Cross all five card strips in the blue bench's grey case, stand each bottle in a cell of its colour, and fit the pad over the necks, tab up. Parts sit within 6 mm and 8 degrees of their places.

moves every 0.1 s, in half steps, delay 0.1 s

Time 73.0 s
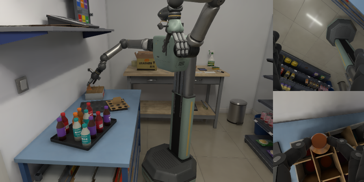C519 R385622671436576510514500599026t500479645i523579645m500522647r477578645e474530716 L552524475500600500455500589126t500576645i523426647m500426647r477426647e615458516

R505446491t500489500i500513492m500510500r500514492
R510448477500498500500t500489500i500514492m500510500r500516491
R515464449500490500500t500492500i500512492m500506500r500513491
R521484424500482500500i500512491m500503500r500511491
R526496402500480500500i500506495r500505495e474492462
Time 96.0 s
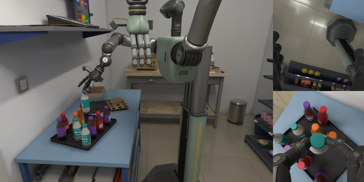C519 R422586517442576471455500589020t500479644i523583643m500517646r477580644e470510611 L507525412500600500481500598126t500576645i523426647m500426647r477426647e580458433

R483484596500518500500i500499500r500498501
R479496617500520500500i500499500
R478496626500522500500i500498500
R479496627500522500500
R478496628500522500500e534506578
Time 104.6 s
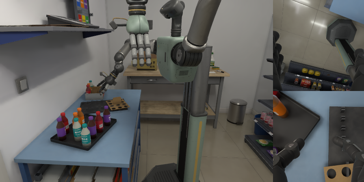C519 R438611566439576477464500593049t500465645i523602630m500532647r477598633e488528654 L507524412500600500481500598126t500576645i523426647m500426647r477426647e580458434

R551500382500474500500e434496415
R546500391500474500500e447494419
R542500402499474498500e459500430 Le496500498
R536502417499482498500
R530506435
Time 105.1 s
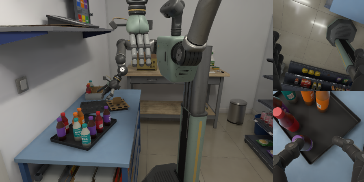C519 R450612537446576464444501583049t500465645i523602630m500532647r477598633e474527632 L507525412500600500481500598126t500576645i523426647m500426647r477426647e580458433

R521506452
R515506467
R509502485
hold
hold
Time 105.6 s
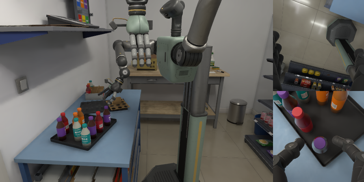C519 R453614529447576464444501583049t500465645i523602630m500532647r477598633e470528622 L507525412500600500481500598126t500576645i523426647m500426647r477426647e580458434

hold
hold
hold
R501500504
hold
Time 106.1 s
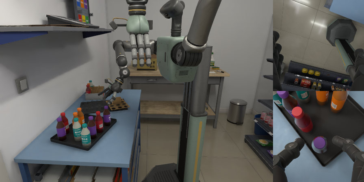C519 R453614529447576463444501583049t500465645i523602630m500532647r477598633e470529623 L507525412500600500481500598126t500576645i523426647m500426647r477426647e580458434

R501500504
hold
hold
R503514503t500501500m500499500
R504528502t500504500m500496500
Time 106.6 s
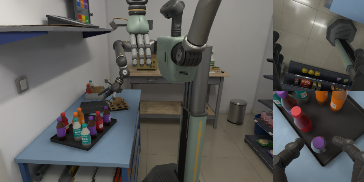C519 R453615530447576463444501583049t500465645i523602630m500532647r477598633e470530623 L507525412500600500481500598126t500576645i523426647m500426647r477426647e580458434

R501534502t500505500m500495500
R501532502t500505500m500495500
R501524502t500505500m500495500
R504514502t500505500m500495500
R504506502t500505500m500495500
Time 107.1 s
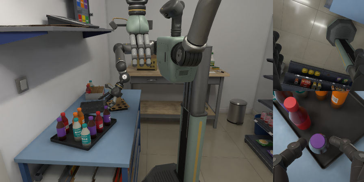C519 R453623529446576464444501583037t500471645i523602630m500526647r477598633e470535623 L507525412500600500481500598126t500576645i523426647m500426647r477426647e580458434

Rt500505500m500495500
Rt500505500m500495500
Rt500505500m500495500
Rt500505500m500495500
Rt500505500m500495500
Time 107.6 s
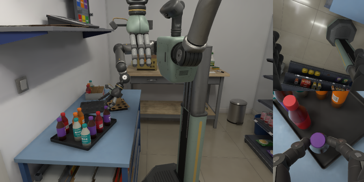C519 R453623530446576464444501583024t500478645i523602630m500520647r477598633e470536624 L507525412500600500481500598126t500576645i523426647m500426647r477426647e580458434

Rt500501500m500498500
Rt500506498i500499501m500489496r500504497
Rt500513495i500496503m500480491r500501500
Rt500517493i500493506m500474488r500497503
Ri500493506r500493506
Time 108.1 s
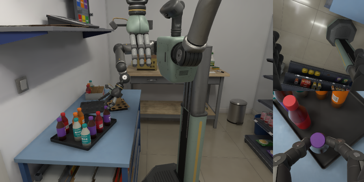C519 R453623530447576464444501583021t500480645i523599632m500518646r477599633e470536624 L507525412500600500481500598126t500576645i523426647m500426647r477426647e580458434

Rt500517493i500494505m500475488r500492506
R501494502i500493505m500475489
R501488502i500494504r500496503
R501468504
R499450508501500502500i500496503
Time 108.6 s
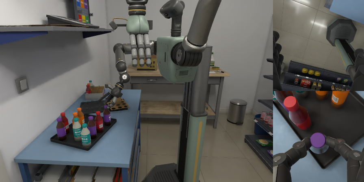C519 R453621530447576463444501583020t500480645i523590639m500518646r477589640e470534624 L507525412500600500481500598126t500576645i523426647m500426647r477426647e580458434

R494442521501504502500i500495503
R487448538500510500500e509460524
R476458566498518501500i500499500e518464545
R465470587500526500500i500499500r500499500
R456470605500530500500i500498501
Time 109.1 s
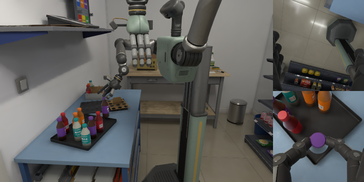C519 R447609543442576471456500590020t500480645i523585642m500517646r477589640e474524633 L507525412500600500481500598126t500576645i523426647m500426647r477426647e580458434

R456470610500530500500i500496502
R454470615501532502500i500496502r500496502
R454470615501534502500r500494503e543486560
R452468613500534500500i500497501e545484556
R452470613500532500500i500497501r500495503e544490552
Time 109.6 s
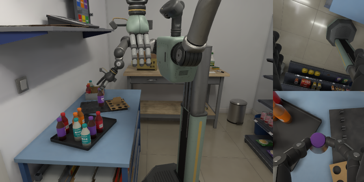C519 R433601575436576489484501599020t500480644i523581644m500517646r477583643e487521652 L507524412500600500481500598126t500576645i523426647m500426647r477426647e580458434

R454470612501532502500i500497501r500495502e541496544
R454470612501532502500e539498538
R454470612500532500500e532498530
R454470612500532500500e527498524
R454468612501532502500e522496518
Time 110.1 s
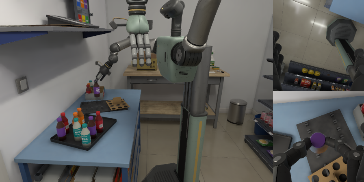C519 R419594606436576509515500599020t500480644i523578645m500517646r477578645e498520663 L507524412500600500481500598126t500576645i523426647m500426647r477426647e580458433

R453468610501532502500e518494513
R451468611501532502500
R454470609500532500500
R454470609500534500500
R453470610501534502500
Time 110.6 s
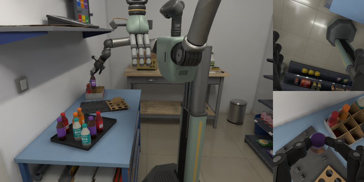C519 R405586638442576529545500589020t500480644i523578645m500517646r477578645e501519666 L507524413500600500481500598126t500576645i523426647m500426647r477426647e580458434

R451476609501532502500
R451482611501532502500e475492479
R453490610501532502500e466490471
R453494607501530502500
R459498595501528502500
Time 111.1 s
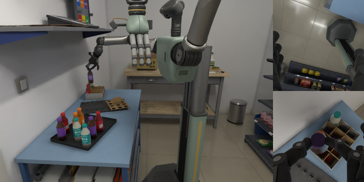C519 R391583669453576545569500572020t500480644i523578645m500517646r477578645e494518660 L507524413500600500481500598126t500576645i523426647m500426647r477426647e580458434

R464500580501526502500
R472512558501520502500
R480526542501514502500
R489546524
R496560511500502500500
